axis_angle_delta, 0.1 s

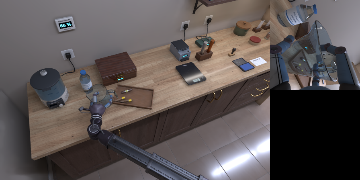R 936 423 1072, 93 -35 -4, -23 -68 70, 91, tips 0 -70 146, 16 9 141, -60 39 146. Camera 260 486 1934, 57 -26 -78, -40 -92 1

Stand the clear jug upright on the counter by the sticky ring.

position: 0.3 5.6 -1.6; rotation: 0.98 -0.05 0.21 13.1; gripper: 7.6; thumb: 0.0 2.1 0.2; index: 0.0 0.0 0.0; middle: 2.1 -2.5 0.1
